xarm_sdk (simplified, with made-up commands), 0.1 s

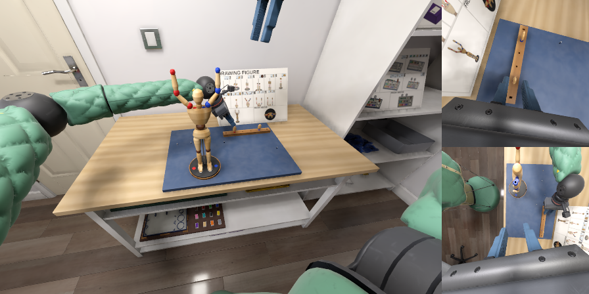R 550 -252 453, -2 18 -98, 99 13 0, 33. L 749 -270 96, -8 -57 -82, -99 14 0, 27. Camera 143 -29 487, 73 -22 -65, -29 -96 0
right.set_servo_cartesian([549.7, -251.7, 453.3, 179.9, -10.3, 97.5])
right.set_gripper_position(258)
left.set_servo_cartesian([748.9, -269.7, 96.0, -179.8, -34.8, -98.3])
left.set_gripper_position(206)

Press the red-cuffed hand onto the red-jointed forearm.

right.set_servo_cartesian([550.0, -252.0, 453.1, 179.9, -10.3, 97.5])
left.set_servo_cartesian([748.9, -269.8, 96.3, -179.7, -34.8, -98.3])
